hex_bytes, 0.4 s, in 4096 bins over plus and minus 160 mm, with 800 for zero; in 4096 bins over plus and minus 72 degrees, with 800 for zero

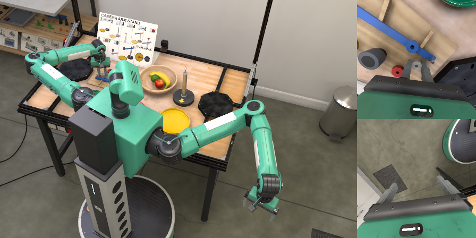R 380 1398 731, 0 100 0, -84 0 55, 110. L -414 1564 1726, 0 100 0, -100 0 -7, 26. Base. Camera 1584, 3 75 66, 100 -4 0

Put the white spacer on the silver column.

8008008008008008000008337725B67FF8017D6FF5800800800
